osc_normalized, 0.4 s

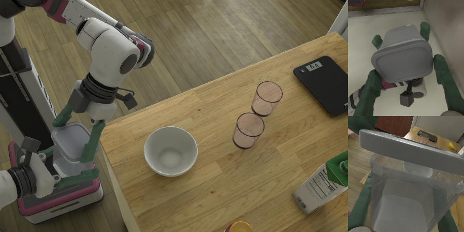R 470 193 192, -27 87 -41, 95 30 1, 89. L 466 195 275, 20 -59 -78, 95 31 1, 92. Camera 836 235 888, -48 24 -84, 38 92 5

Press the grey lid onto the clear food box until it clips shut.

[-0.001, 0.003, 0.000, 0.000, 0.000, 0.001, -0.32, 0.001, -0.001, -0.012, 0.000, 0.000, 0.001, -0.56]
